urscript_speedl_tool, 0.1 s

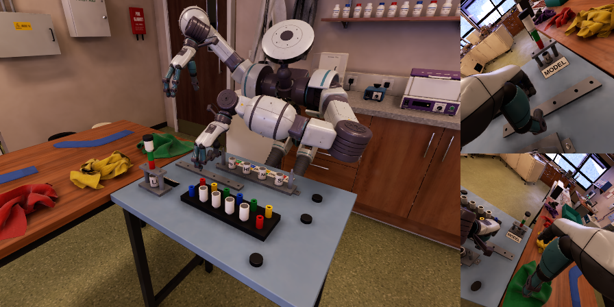R -188 222 1037, 0 100 0, -59 0 -81, 119, tips 21 -14 152, 30 130 154, 6 130 155. L -85 469 850, 0 100 1, 58 0 81, 28, tips 24 -26 133, 23 -96 144, 8 -55 93. Camera 1374, 0 45 90, 100 -1 0

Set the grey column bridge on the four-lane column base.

speedl(in_tool([0.000, 0.000, 0.000, 0.00, 0.00, 0.00]), a=5) # right
rq_move(0) # right
set_thumb([0.000, 0.000, 0.000]) # right
set_index([0.000, 0.000, 0.000]) # right
set_middle([0.000, 0.000, 0.000]) # right
speedl(in_tool([0.005, -0.003, 0.015, 0.00, 0.00, 0.00]), a=5) # left
rq_move(197) # left
set_thumb([0.000, 0.000, 0.000]) # left
set_index([-0.012, -0.009, 0.007]) # left
set_middle([0.000, 0.000, 0.000]) # left
